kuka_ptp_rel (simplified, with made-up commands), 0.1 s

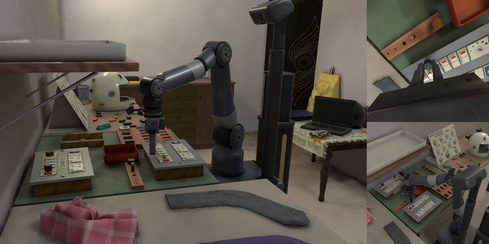R joints -27 20 83 0 77 -141, 431 191 70, 0 0 -100, -20 -98 0, 21. Torso joints 358. Base. Camera 614 1330 462, -24 -94 -25, -97 25 1

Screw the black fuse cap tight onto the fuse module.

PTP_REL {A1 -0.94, A2 -1.12, A3 1.07, A4 0.12, A5 -0.08, A6 -6.65}
GRIP(12.1)
